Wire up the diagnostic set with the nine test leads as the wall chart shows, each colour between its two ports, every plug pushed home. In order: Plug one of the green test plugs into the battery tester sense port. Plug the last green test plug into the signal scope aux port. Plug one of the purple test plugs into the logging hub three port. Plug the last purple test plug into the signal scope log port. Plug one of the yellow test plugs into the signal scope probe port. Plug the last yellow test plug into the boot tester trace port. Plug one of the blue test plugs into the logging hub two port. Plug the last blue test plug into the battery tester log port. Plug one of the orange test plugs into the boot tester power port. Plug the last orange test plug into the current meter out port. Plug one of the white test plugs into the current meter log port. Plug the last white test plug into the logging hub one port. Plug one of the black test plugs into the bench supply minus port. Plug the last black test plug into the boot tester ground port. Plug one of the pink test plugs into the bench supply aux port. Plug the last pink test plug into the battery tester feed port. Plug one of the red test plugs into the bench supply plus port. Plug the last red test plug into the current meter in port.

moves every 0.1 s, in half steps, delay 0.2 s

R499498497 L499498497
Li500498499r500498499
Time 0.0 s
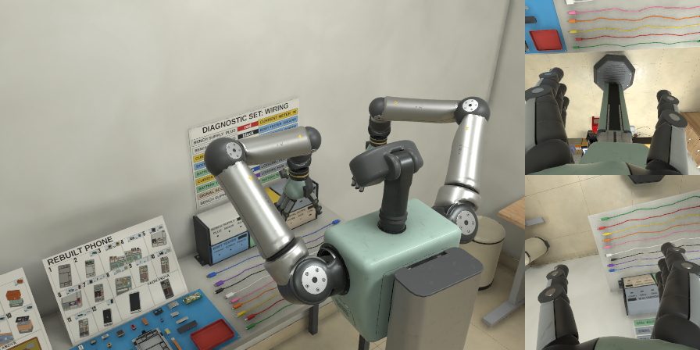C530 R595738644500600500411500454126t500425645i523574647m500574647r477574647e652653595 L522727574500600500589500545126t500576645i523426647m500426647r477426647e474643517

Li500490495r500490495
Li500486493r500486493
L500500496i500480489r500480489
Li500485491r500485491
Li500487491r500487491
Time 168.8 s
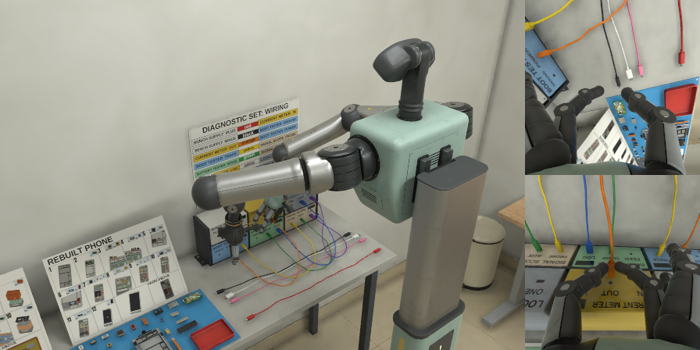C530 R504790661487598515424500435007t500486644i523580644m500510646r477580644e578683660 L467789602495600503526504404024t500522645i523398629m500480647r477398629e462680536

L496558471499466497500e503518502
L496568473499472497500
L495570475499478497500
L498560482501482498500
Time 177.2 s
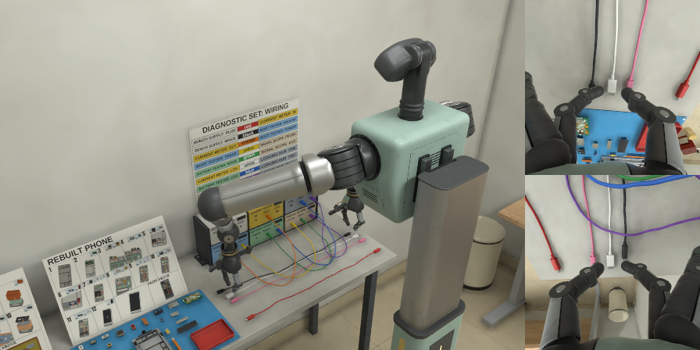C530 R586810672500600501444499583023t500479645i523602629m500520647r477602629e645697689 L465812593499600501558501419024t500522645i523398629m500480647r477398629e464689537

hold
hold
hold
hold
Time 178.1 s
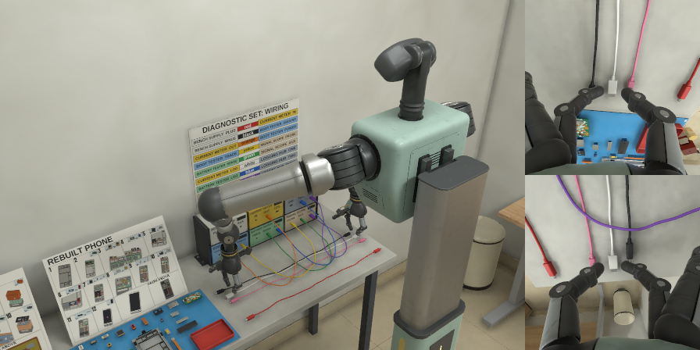C530 R588815672500600501447499585022t500479645i523602629m500519646r477602629e647699688 L465814593499600501558501419023t500521645i523398629m500481647r477398629e464690537

R503520499t500499501i500502499m500503502r500501499 L502520501t500500501m500498501r500499499
R503518499i500501500 L501518498
R501514498i500501499 L501514498i500498498r500499499
R501510498r500503497 L501508498
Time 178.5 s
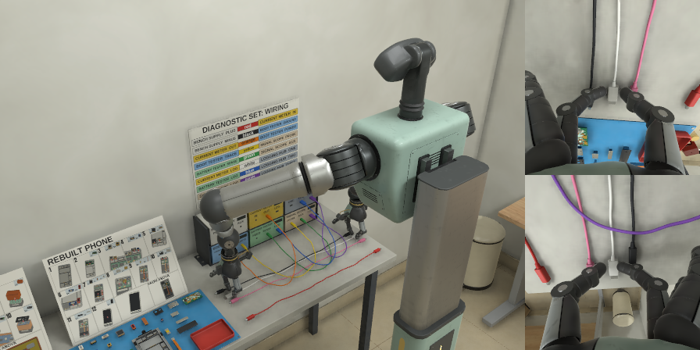C530 R588820672500600500445500584015t500482644i523602629m500515646r477600631e646701687 L465819593499600501557501418018t500519645i523399631m500484646r477398630e465693540

Rm500502500 L503504499m500499500
R503504499i500504497
Ri500504496m500502500 Lt500501500
Rm500502500
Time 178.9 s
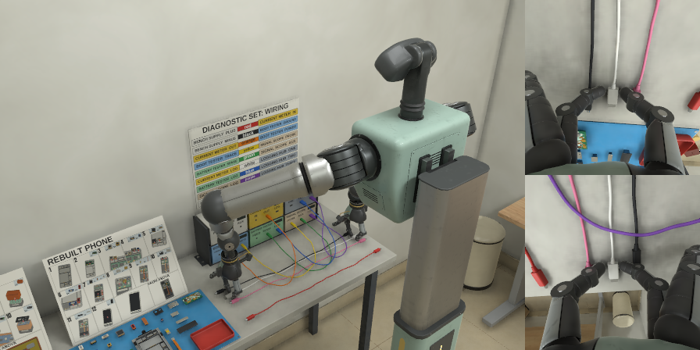C530 R588821672500600500446499584018t500481644i523599632m500517646r477600631e645703686 L465820593499600501557501418019t500519645i523399631m500482647r477397629e465694541

Rt500500501i500501499m500499500r500502498 Lt500498500i500498498m500502500
Rt500504500m500496500 Lt500496500m500505500
R500504500 L503502499
Rm500496500 Lt500496500m500505500
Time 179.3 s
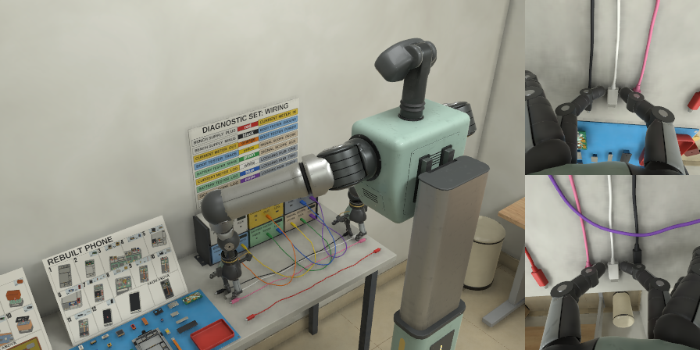C530 R588821672500600500445500584018t500482645i523603629m500517646r477600632e645703686 L465820593500600500557501418018t500519645i523399631m500483647r477397629e465694541

Rt500504500m500496500 Lt500495500m500505500
Rt500501500m500498499 Lt500498499i500498498m500504498r500501501
Rt500504499i500497503m500494498r500501499 Lt500495498i500501500m500508496r500505504
Rt500506498i500494505m500491496r500497502 Lt500494497i500504504m500510495r500506505
Ri500494505r500494504 Li500506505r500506505
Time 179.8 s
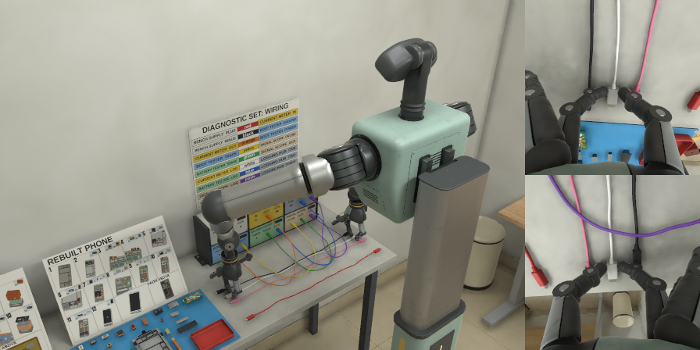C530 R588821672500600500445500584013t500483645i523602629m500514647r477599632e645703686 L465820593499600501557501418013t500517645i523400631m500486647r477397629e465694541

Ri500494505m500492497r500494504 Lt500494498i500506504m500508497r500506505
Ri500494505r500497502 Li500506504r500506505
Ri500494505r500499500 Li500505503r500507505
Ri500494504r500501499 Li500507504r500507504
